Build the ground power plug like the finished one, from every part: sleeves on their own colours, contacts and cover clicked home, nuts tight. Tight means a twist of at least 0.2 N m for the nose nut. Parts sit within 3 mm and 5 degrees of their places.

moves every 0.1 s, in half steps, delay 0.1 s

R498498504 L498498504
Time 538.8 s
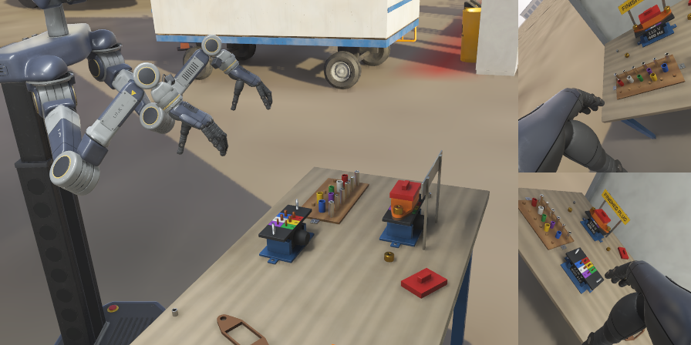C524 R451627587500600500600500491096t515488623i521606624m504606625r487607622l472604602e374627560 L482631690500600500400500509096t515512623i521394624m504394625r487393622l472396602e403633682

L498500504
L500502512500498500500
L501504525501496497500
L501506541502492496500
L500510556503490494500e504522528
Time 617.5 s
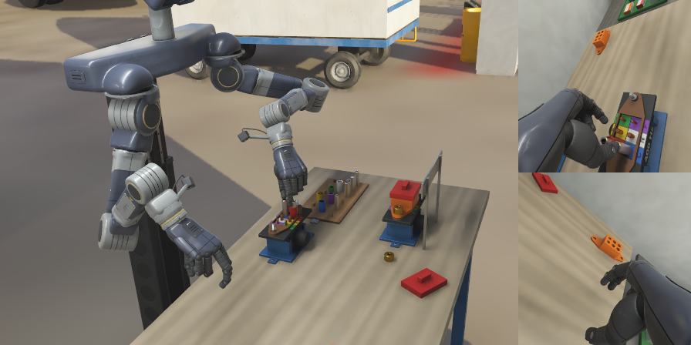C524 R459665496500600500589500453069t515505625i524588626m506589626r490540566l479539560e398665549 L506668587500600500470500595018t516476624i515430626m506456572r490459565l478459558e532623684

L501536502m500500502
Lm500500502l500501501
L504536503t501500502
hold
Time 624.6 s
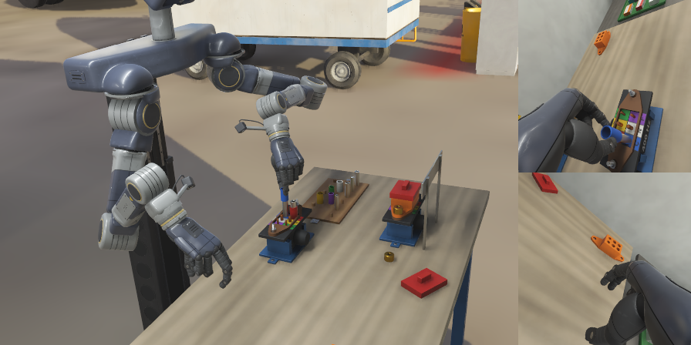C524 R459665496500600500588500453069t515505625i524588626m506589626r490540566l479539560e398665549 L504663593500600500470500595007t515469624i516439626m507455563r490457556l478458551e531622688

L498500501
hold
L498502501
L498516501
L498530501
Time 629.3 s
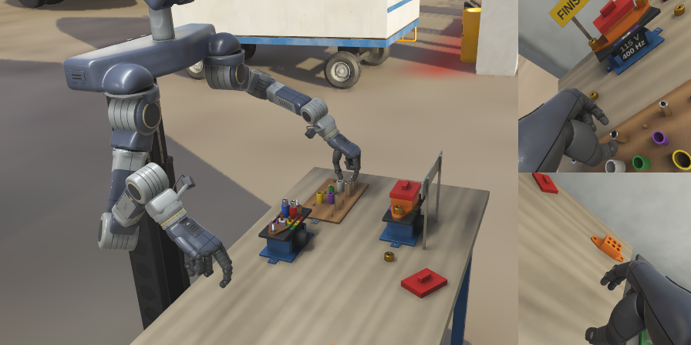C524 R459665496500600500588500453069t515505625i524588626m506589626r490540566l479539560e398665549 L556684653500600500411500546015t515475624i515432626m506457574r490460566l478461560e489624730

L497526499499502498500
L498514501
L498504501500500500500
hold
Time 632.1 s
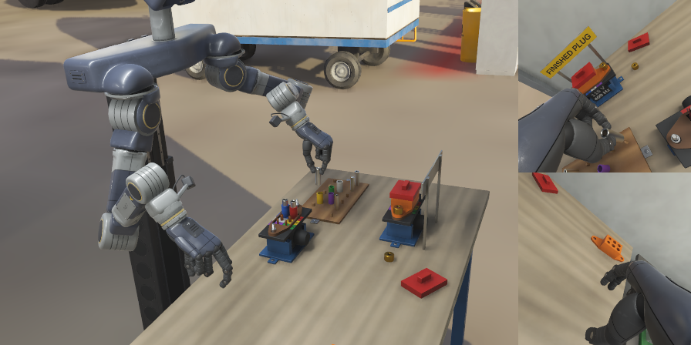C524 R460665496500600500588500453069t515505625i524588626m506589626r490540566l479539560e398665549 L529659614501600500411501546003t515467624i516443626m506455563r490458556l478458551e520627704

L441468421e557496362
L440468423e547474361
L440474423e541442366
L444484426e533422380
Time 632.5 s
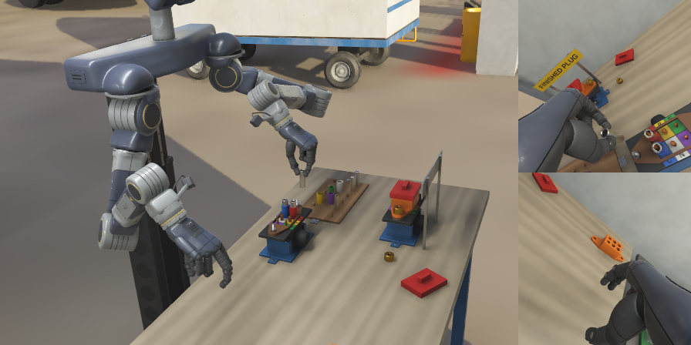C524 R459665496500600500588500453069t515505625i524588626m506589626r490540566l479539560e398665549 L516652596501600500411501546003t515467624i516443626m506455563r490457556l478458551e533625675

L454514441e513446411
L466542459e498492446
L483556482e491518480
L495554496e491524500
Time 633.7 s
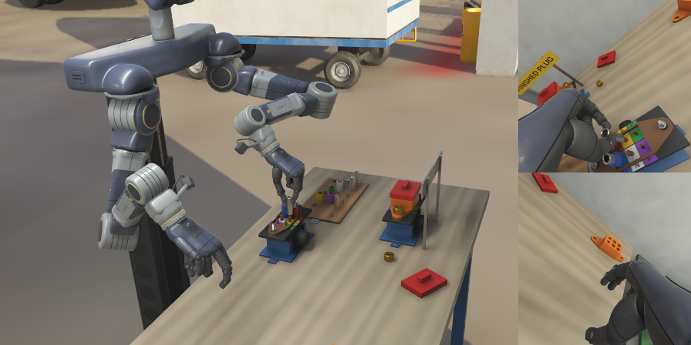C524 R459665496500600500588500453069t515505625i524588626m506589626r490540566l479539560e398665549 L507666584501600500412501547003t516467624i516442626m506456565r490458558l479459552e536619655

hold
L499502503
L499504503
L499506503
L499508503
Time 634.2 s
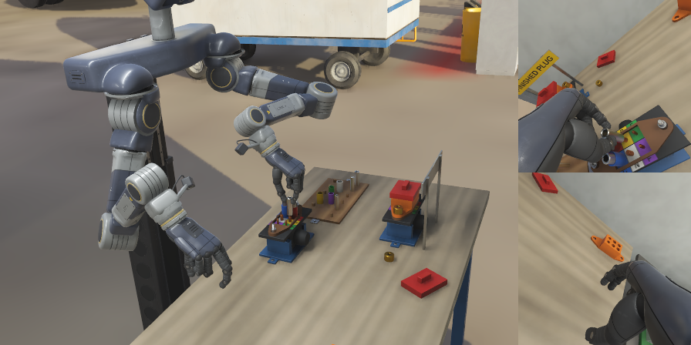C524 R459665496500600500588500453069t515505625i524588626m506589626r490540566l479539560e398665549 L507666584501600500412501547003t516467624i516442626m506456566r490458559l479459553e536619655

L496512502
L496510502
L499504503
hold
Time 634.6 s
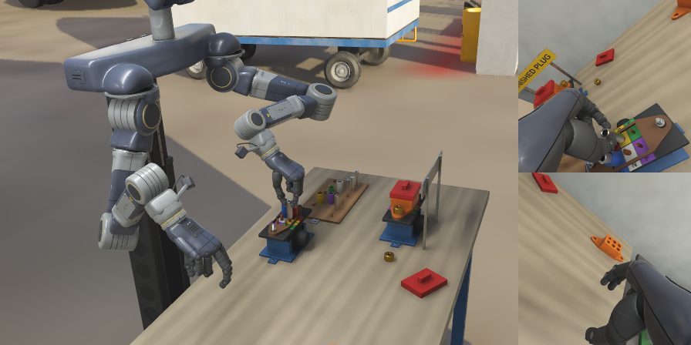C524 R459665496500600500588500453069t515505625i524588626m506589626r490540566l479539560e398665549 L507669584500600500412501547003t516467624i516442626m506456566r490458559l479459553e535620655

hold
hold
hold
L499508503t500496499i501504499m500500501r500500501l500500501
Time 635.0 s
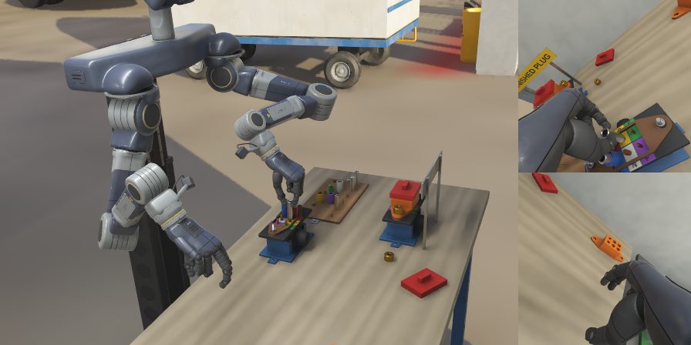C524 R459665496500600500588500453069t515505625i524588626m506589626r490540566l479539560e398665549 L507669584500600500412501547003t516467624i516442626m506456566r490458559l479459553e535620655

L499516503t500499500i500501500r500500501l500500501
L499512503t500501500i500499500m500500499r500500499l500500499
L498506501t500502500i499498500m500500499r500500499l500500499
L498500501t500503500i499497500
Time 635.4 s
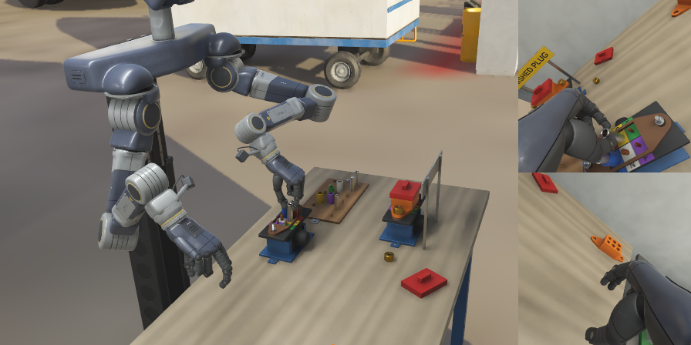C524 R459665496500600500588500453069t515505625i524588626m506589626r490540566l479539560e398665549 L507671584501600500412501547005t516469624i516441626m506456566r490458559l478459553e535622656

L499494503t500504500i499496500
L499480503t500508500i500490500m500500502r500501503l501501502
L501468502t500505500m500499504r500501505l501501504e503484494
L510472497i500495499m500500504e505482497
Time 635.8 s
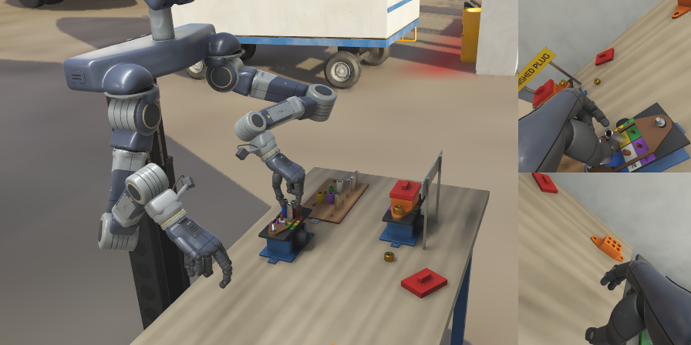C524 R459665496500600500588500453069t515505625i524588626m506589626r490540566l479539560e398665549 L507669584500600500412500547015t515475625i515433626m506456567r490459560l478460554e535621656

L519486492m500499504r500500504l500500503e505488504
L520498491m500500502r500500502e503492505
L517508493m500500502r500500502l500500502e501498506
L508516498m500500502
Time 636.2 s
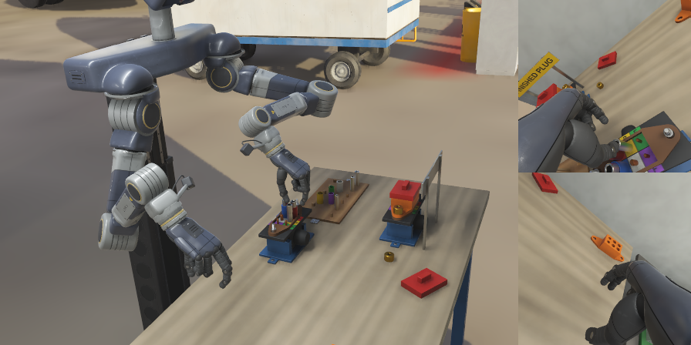C524 R459665496500600500588500453069t515505625i524588626m506589626r490540566l479539560e398665549 L511667582500600500412500547018t515476624i515430625m507455571r490459565l478460558e536618656

L501520502
L498528505t499500500m500500502
L500536504m500501501l501501501
L502536504
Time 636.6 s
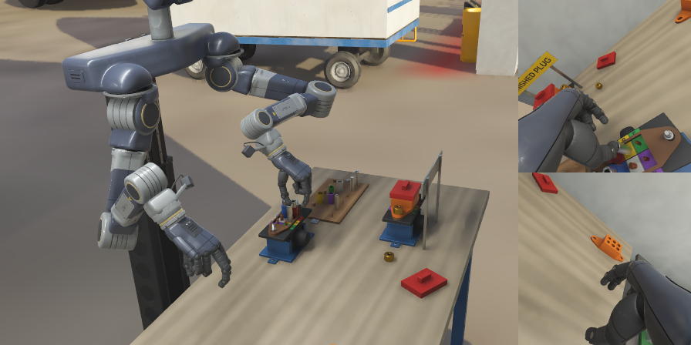C524 R459665496500600500588500453069t515505625i524588626m506589626r490540566l479539560e398664549 L511668581500600499412500547017t515475624i515430625m507456573r490459566l478460559e536619657

Lm500501501
Lt500502502
hold
L503532505
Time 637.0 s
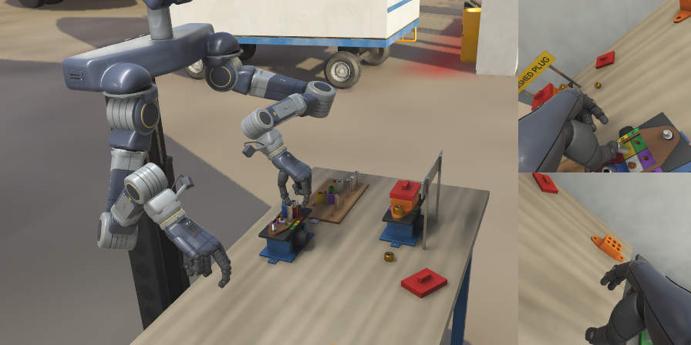C524 R459665496500600500588500453069t515505625i524588626m506589626r490540566l479539560e398664549 L511668581499600499412499547017t515475623i515430625m507457574r490460566l479461560e536620657

L503510505t500502502
L502486508e504488495
L508462523500502496500e510476518
L511448546498508496500e512468551
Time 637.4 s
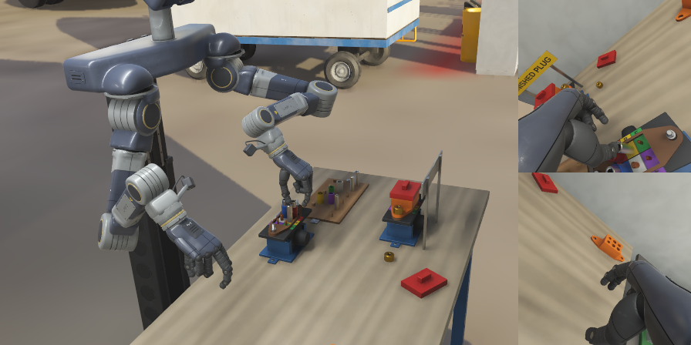C524 R459665496500600500588500453069t515505625i524588626m506589626r490540566l479539560e398665549 L512667582499600500412499547018t515477625i515430625m507457574r490460566l479461560e536619657

L518476575498512496500t500499499e505480597
L527510592499516498500e488490634
L532526596500516500500e473488651
L531530595500516500500e456480654
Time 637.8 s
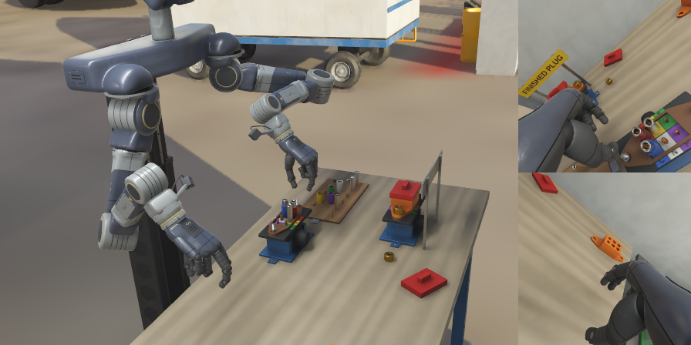C524 R459665496500600500588500453069t515505625i524588626m506589626r490540566l479539560e398665549 L518663599501600500417501555018t515476624i515430625m507457574r490460566l479461560e537614677

L530530593500516500500e440466649
L530528593500516500500
L531528595500516500500
L529528596500516500500
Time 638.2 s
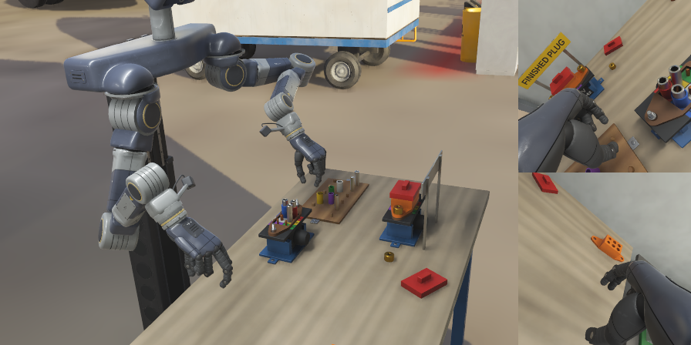C524 R459665496500600500588500453069t515505625i524588626m506589626r490540566l479539560e398664549 L525670619501600500424501565018t515476624i515430625m507457574r490460566l479461560e524608710

L531528595500516500500e414422581
L531530590500516500500
L525542575500514500500
L518554554500510500500
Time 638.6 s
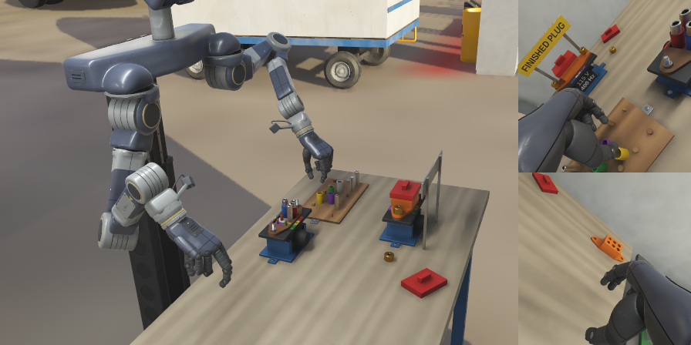C524 R459665496500600500588500453069t515505625i524588626m506589626r490540566l479539560e398664549 L532677640501600500433500574018t515476624i515430625m507457574r490460566l479461560e505592728

L509552529500506500500
L503540510
L498522501
hold
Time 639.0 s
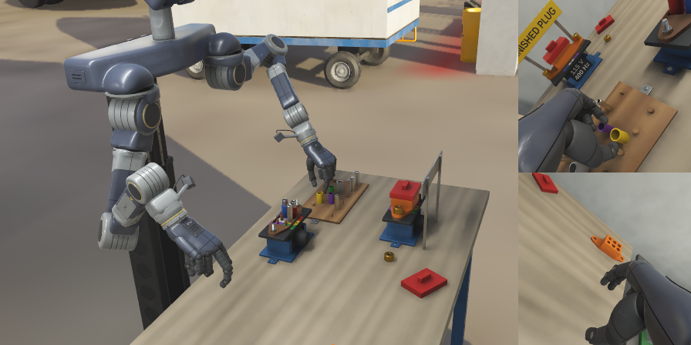C524 R460665496500600500588500453069t515505625i524588626m506589626r490540566l479539560e398664549 L534687645500600500436500577018t515476624i515430625m507457574r490460566l479461560e501594730

hold
hold
L500510500
L499520498
L497524499
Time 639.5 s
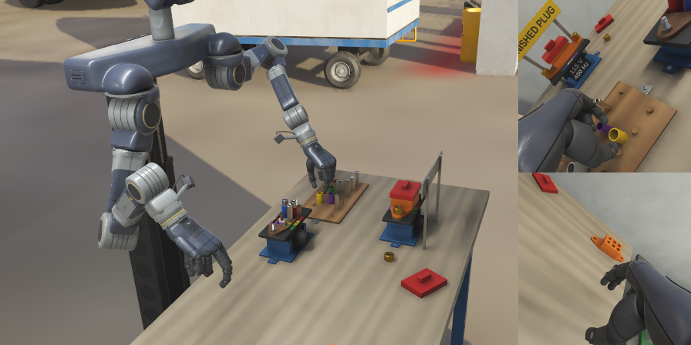C524 R459665496500600500588500453069t515505625i524588626m506589626r490540566l479539560e398664549 L534688645501600500436500577018t515476624i515430625m507457574r490460566l479461560e501596730

L496522502
L498514501
L497504499
hold
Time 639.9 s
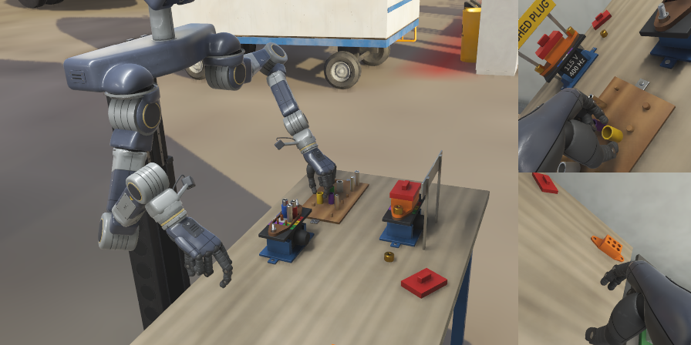C524 R459665496500600500588500453069t515505625i524588626m506589626r490540566l479539560e398665549 L533693645500600500436500577018t515476624i515430625m507457574r490460566l479461560e500602731

hold
Lt500496500i499503500
Lt500495500
Li500504500
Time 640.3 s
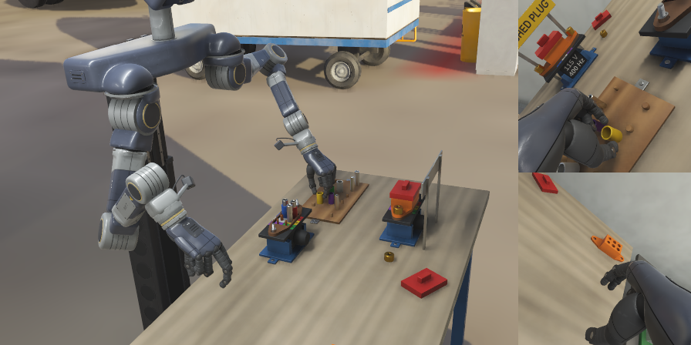C524 R459665496500600500588500453069t515505625i524588626m506589626r490540566l479539560e398665549 L533693645500600500436500577015t515474624i515432625m507457574r490460566l479461560e500602731

Lt500496500i500504500
Lt500496500i500504500
Lt500496500i500504500
Lt500501500i500501500
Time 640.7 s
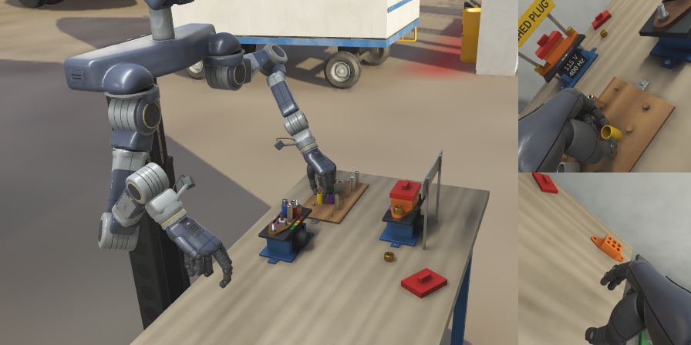C524 R459665496500600500588500453069t515505625i524588626m506589626r490540566l479539560e398665549 L533693645500600500436500577009t515470624i515435625m507457574r490460566l479461560e500602731

Lt501496499i501505499m500500499l500500499
Lt501491497i502509497m500500497r500500497l500500497
Lt501490497l501500497
L498494501t501490497i501509497m500500497r500500497
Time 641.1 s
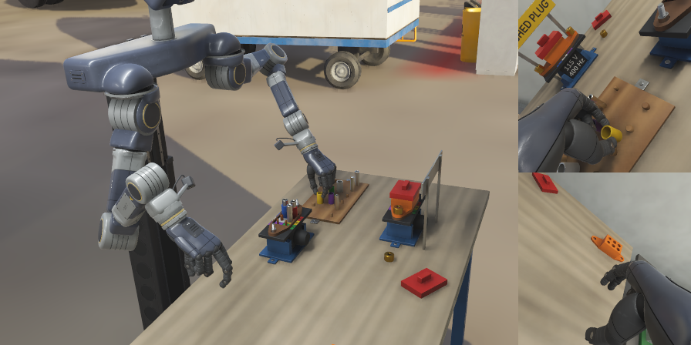C524 R459665496500600500588500453069t515505625i524588626m506589626r490540566l479539560e398665549 L533693645500600500436500577007t515469624i516437625m507457572r490460564l479461558e500602731

L496472497m500500497r500500497l501499497
L494448489m500500497
L485436467500494500500m500500497r500500497l500500498
L473434442498488501500m500500497r500499497l500500498e525508484
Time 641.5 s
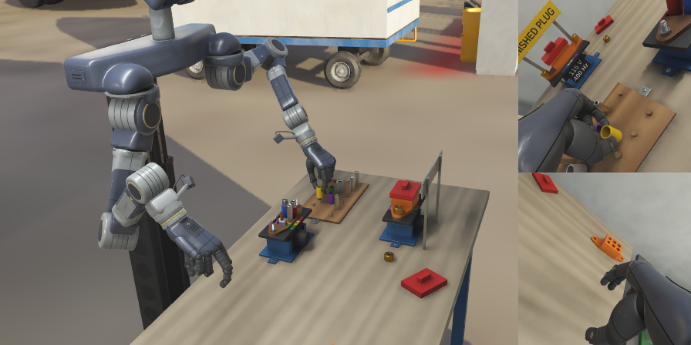C524 R459665496500600500588500453069t515505625i524588626m506589626r490540566l479539560e398665549 L533685643501600500435500576006t515469624i515437625m507457569r490460561l479460555e501597730

L465440423500486500500t500490498i501510498m500500497l500500498
L463448415500486500500m500500497r500499497l500499498
L461452412500484500500t501490497i502511497m500500497
L462452414500482500500m500499498r500499498l500499499e591562396
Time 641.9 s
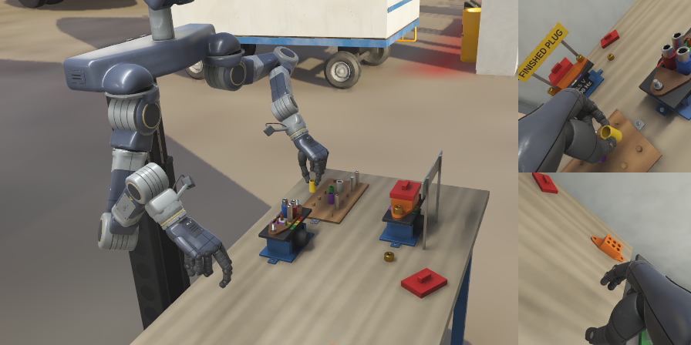C524 R459665496500600500588500453069t515505625i524588626m506589626r490540566l479539560e398665549 L525673626500600500427500569006t515468624i515437625m507457565r490459557l479460552e510604724

L460452415500482500500e592550372
L460452415502484499500e585538351
L459452413502484499500t501489497i501510497m500499499r499499499l500499499e570526337
L459454413501484497500e551514329
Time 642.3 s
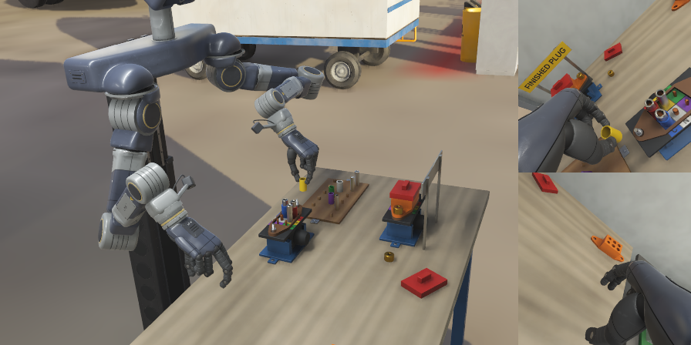C524 R460665496500600500588500453069t515505625i524588626m506589626r490540566l479539560e398665549 L517662606500600500419500559007t515469624i516438625m507456563r490458556l478459551e530616697

L458456414499484498500e530502333
L460462417500484500500e515480348
L468494438500488500500e505470392
L480528463500494500500e497488445
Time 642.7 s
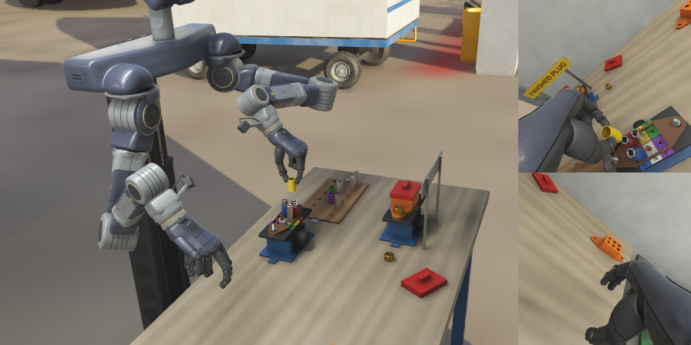C524 R459665496500600500588500453069t515505625i524588626m506589626r490540566l479539560e398665549 L509653587500600500412500548007t515469624i515438625m507455563r490457555l478458550e537616661

L491536484500498500500e494512481
L497526499e495516498
L500514504e498508505
L499504503e502498504
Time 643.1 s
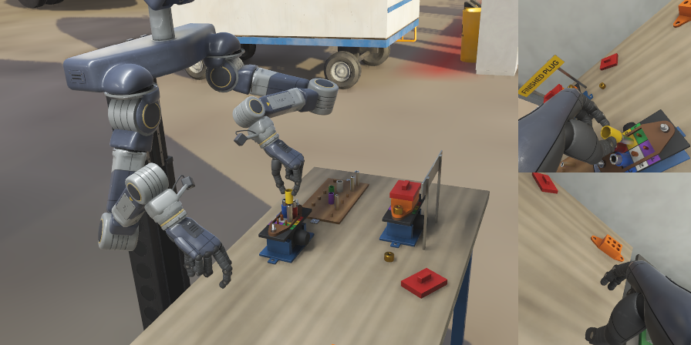C524 R459665496500600500588500453069t515505625i524588626m506589626r490540566l479539560e398664549 L507660584500600500411500546007t515469624i515438625m507455563r490457555l478458550e536616653

Le501498502
hold
hold
L497502504
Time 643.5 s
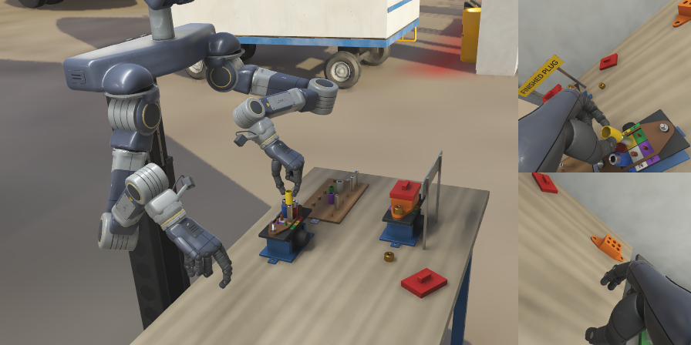C524 R459665496500600500588500453069t515505625i524588626m506589626r490540566l479539560e398664549 L507660584500600500411500547007t515469624i515438625m507455563r490457555l478458550e536616654

L496504502
L496506502
L499506503
L499506503
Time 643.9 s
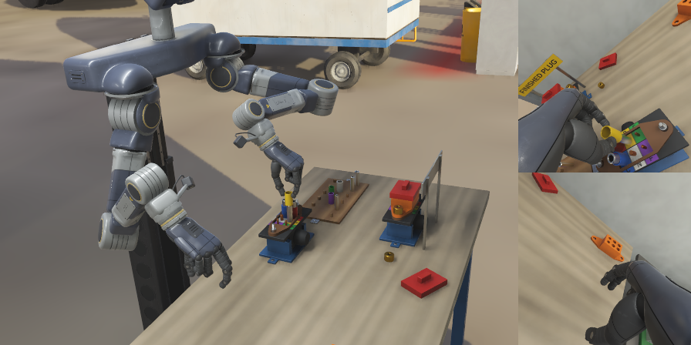C524 R459665496500600500588500453069t515505625i524588626m506589626r490540566l479539560e398664549 L507661584500600500412500547007t515469624i515438625m507455563r490457555l478458550e536616653

L499506503
L499504503
hold
hold
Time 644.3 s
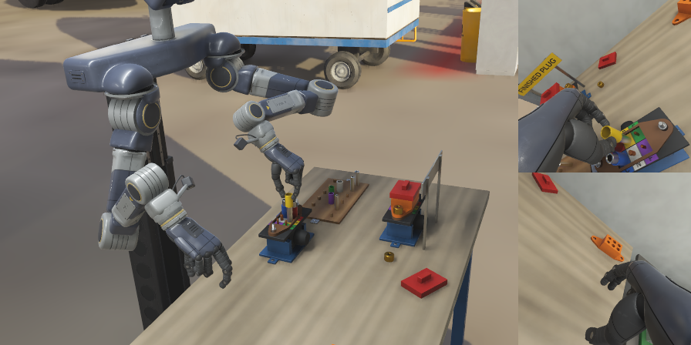C524 R459665496500600500588500453069t515505625i524588626m506589626r490540566l479539560e398664549 L507663584500600500411500547007t515469624i515438625m507455563r490457555l478458550e536617654

L498516501
L498534501
L497540504
L497536504e497510504
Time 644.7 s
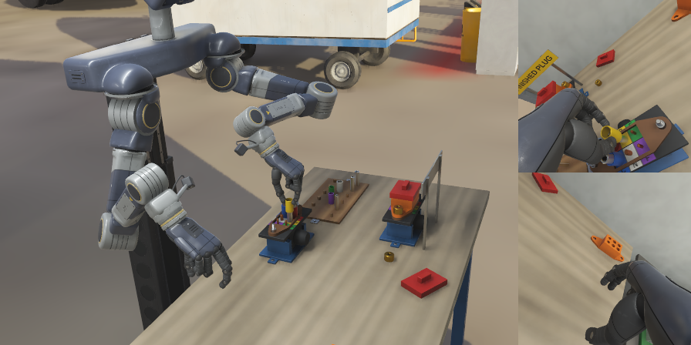C524 R459665496500600500588500453069t515505625i524588626m506589626r490540566l479539560e398664549 L507668584500600500411500546007t515469624i515438625m507455563r490457555l478458550e536619654

L499526503
L499514503
L499510503
L499510503
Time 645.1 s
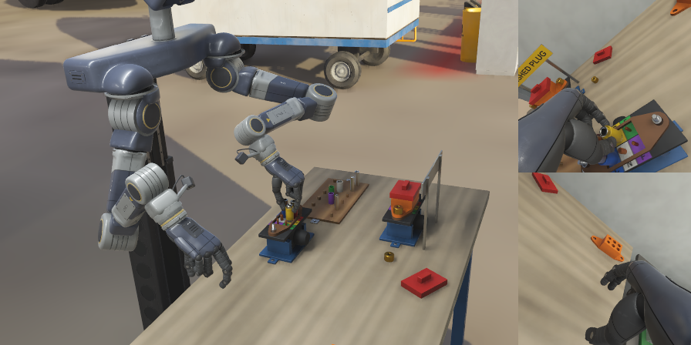C524 R459665496500600500588500453069t515505625i524588626m506589626r490540566l479539560e398665549 L507673584500600500411500547007t515469624i515438625m507455563r490457555l478458550e535621655

hold
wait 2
L498500501t501495499i501505499
L498502501t500499500i500501500
L499504503t500501500i500499500
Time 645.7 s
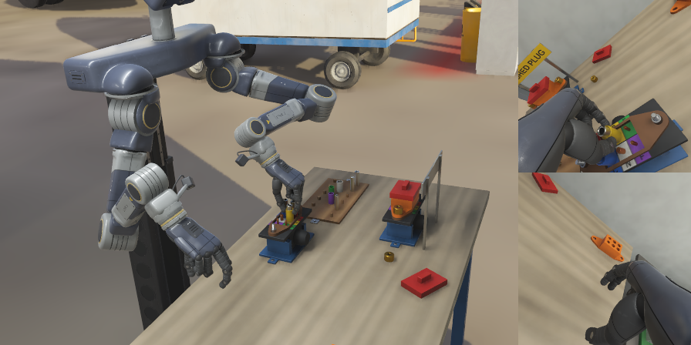C524 R459665496500600500588500453069t515505625i524588626m506589626r490540566l479539560e398665549 L507674584500600500411500546008t515469624i515438625m507455563r490457555l478458550e535621655

Lt500503500i500497500
Lt500503500i500497500
L498492501
L498470501i500498500m500501505r500501502l500501501
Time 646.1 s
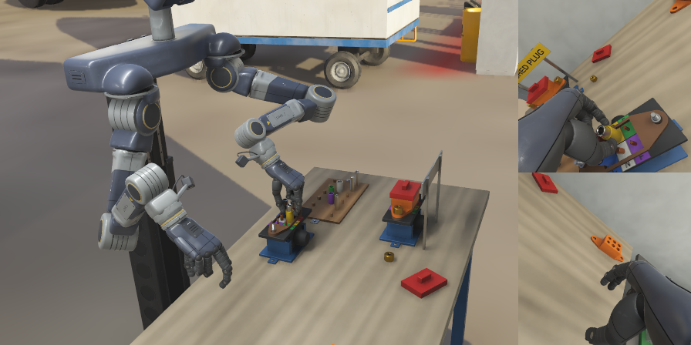C524 R459665496500600500588500453069t515505625i524588626m506589626r490540566l479539560e398665549 L507675584500600500411500547012t515472624i515434626m507455563r490457555l478458550e535622655

L500446504t500501500m500501506r500502506l501502505e507476496
L504430511500502500500t500501500m499500506r500501504l501501504e512466505
L511424524500504500500t500501500m499500502r500501507l501501506e515462524
L528444548500510500500m500500502
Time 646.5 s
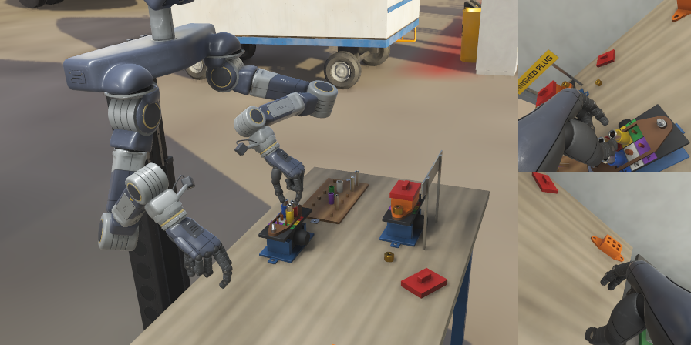C524 R459665496500600500588500453069t515505625i524588626m506589626r490540566l479539560e398664549 L507664585500600500412500547014t515473624i515432626m507456568r490459560l478460554e536617655

L545470571500518500500m500500502r500501504l500501504
L555492584500520500500m500500502r500500502e490478662
L558506589500522500500m500500502e464478672
L556512590500522500500m500500502e439478672
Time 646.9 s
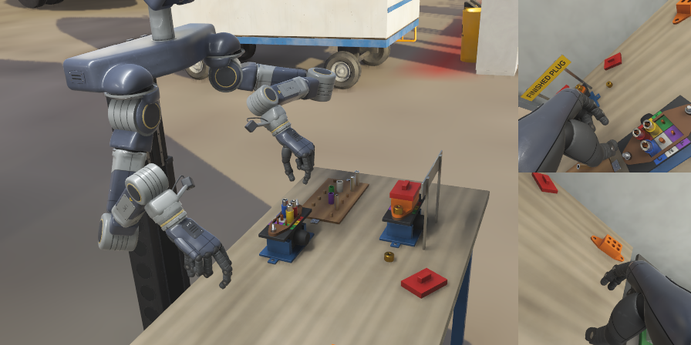C524 R459665496500600500588500453069t515505625i524588626m506589626r490540566l479539560e398665549 L516657598500600500418500557014t515474624i515432626m506456571r490460565l478461559e537611680

L555514589500522500500m500500502e418474663
L557514588500522500500m500500502e404468641
L558512587500520500500e402458617
L559514588500520500500m500500501e407448589
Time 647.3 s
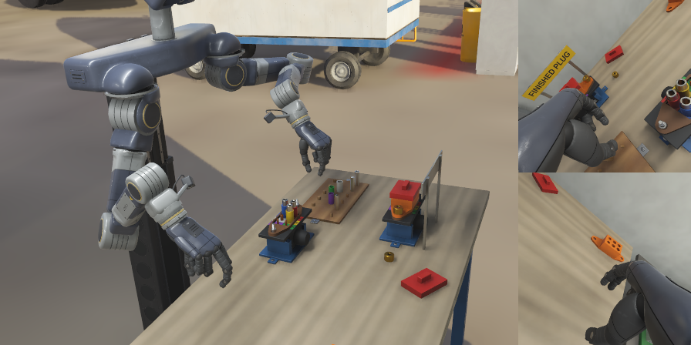C524 R459665496500600500588500453069t515505625i524588626m506589626r490540566l479539560e398664549 L529660617500600500429500570014t515474624i515432626m506456573r490460566l478461560e520605715

Re497500499 L558514587500522500500e419440565
L558512587499524498500
L558510587499522498500
L558512587499522498500
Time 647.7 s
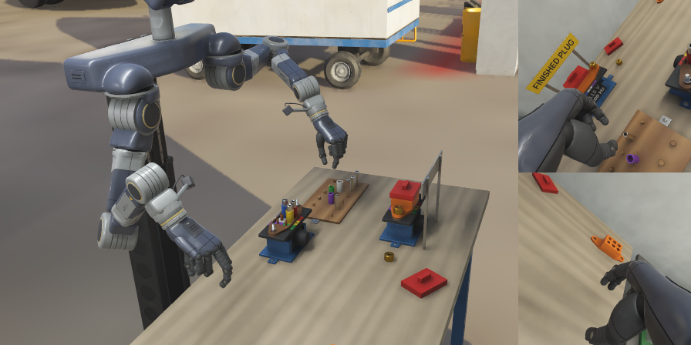C524 R459665496500600500588500453069t515505625i524588626m506589626r490540566l479539560e398664549 L542663637500600500441500581014t515474624i515432626m506456574r490460566l478461560e502593730

L557512588500522500500
L556512586500522500500
L554514582500524500500
L550522580502524499500e498548496
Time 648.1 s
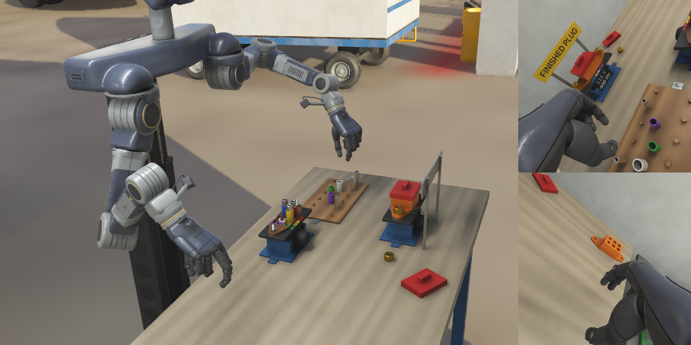C524 R459665496500600500588500453069t515505625i524588626m506589626r490540566l479539560e398664549 L556666656500600499454500589014t515474624i515432626m506456574r490460566l478461560e493598734

L546532573502520499500e511536492
L534550554502514499500e514542488
L522562536501510497500e513544486
L511556517e509534488
